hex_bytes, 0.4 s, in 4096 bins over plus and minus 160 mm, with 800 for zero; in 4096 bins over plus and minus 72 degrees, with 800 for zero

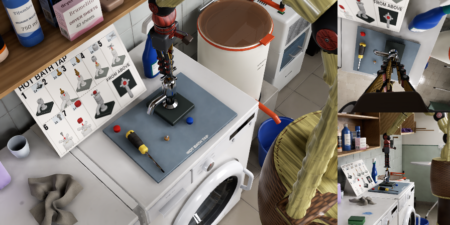R -51 1072 1004, 1 100 -1, 48 0 88, 15. Camera 1296, -4 79 61, 100 5 0

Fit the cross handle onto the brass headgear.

7FF7FA87E800800804FFF
